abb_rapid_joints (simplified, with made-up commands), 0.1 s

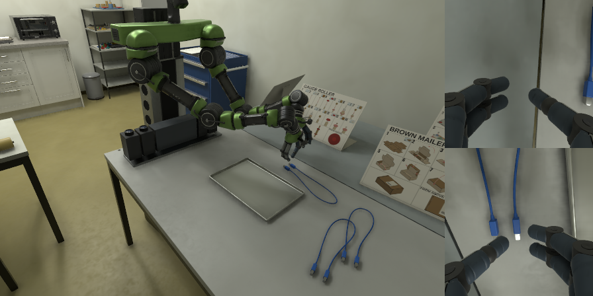R joints -26 55 50 30 -78 130, 703 143 805, 0 0 -100, -24 -97 0, 21, tips 0 -20 146, 12 19 146, -12 19 147. L joints 13 30 94 39 -107 75, 699 297 816, 49 10 -86, -11 -98 -18, 22, tips 0 20 146, 12 -19 146, -12 -19 146. Torso joints 425. Base. Camera 1180 -867 1479, -58 63 -51, 73 69 3
T_ROB_R: MoveAbsJ [-26.0,54.9,49.6,30.4,-77.8,130.2], v10, fine, tool0;
T_ROB_R: g_MoveTo 21.4;
T_ROB_R: Set_thumb [0.0,-19.8,145.8];
T_ROB_R: Set_index [11.5,18.6,146.5];
T_ROB_R: Set_middle [-11.5,18.8,146.7];
T_ROB_L: MoveAbsJ [13.3,30.4,93.8,39.2,-107.0,75.0], v10, fine, tool0;
T_ROB_L: g_MoveTo 21.7;
T_ROB_L: Set_thumb [0.0,19.7,145.7];
T_ROB_L: Set_index [11.5,-19.2,146.3];
T_ROB_L: Set_middle [-11.5,-19.1,146.2];
Set_torso [424.9];
Set_base [0.0,0.0,0.0];

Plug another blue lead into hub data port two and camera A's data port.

T_ROB_R: MoveAbsJ [-26.0,55.1,50.1,30.3,-78.4,130.6], v100, fine, tool0;
T_ROB_R: g_MoveTo 21.8;
T_ROB_R: Set_thumb [0.0,-20.1,145.8];
T_ROB_R: Set_index [11.5,18.9,146.6];
T_ROB_R: Set_middle [-11.5,19.0,146.6];
T_ROB_L: MoveAbsJ [13.3,30.8,94.2,39.3,-107.5,75.5], v100, fine, tool0;
T_ROB_L: g_MoveTo 21.6;
T_ROB_L: Set_thumb [0.0,19.1,145.0];
T_ROB_L: Set_index [11.5,-19.1,146.0];
T_ROB_L: Set_middle [-11.5,-19.3,146.1];
Set_torso [410.3];
